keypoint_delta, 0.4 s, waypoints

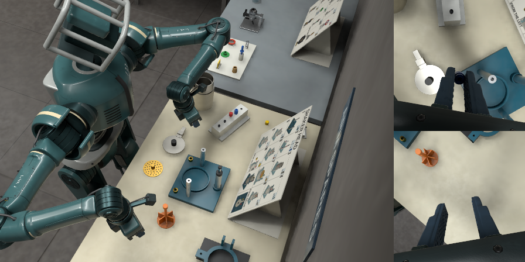R -132 1126 517, 22 96 14, 54 0 -84, 36. L 34 1233 985, 29 94 16, 46 1 -89, 14. Base. Camera 2294, 3 79 61, 100 -3 0

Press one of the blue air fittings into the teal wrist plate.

R500500500 L454536404497500497516501474 B500500500
